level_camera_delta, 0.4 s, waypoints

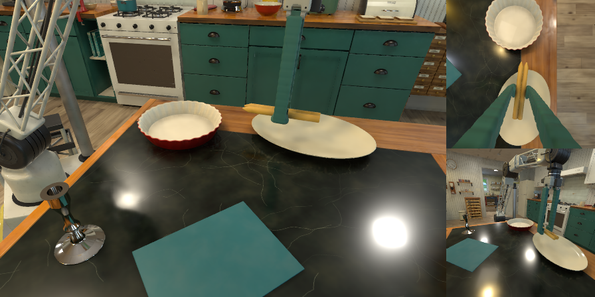R 169 358 704, -2 100 0, 33 0 95, 36. Camera 447, 0 57 82, 100 0 0

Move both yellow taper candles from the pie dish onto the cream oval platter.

R580507490500513498499
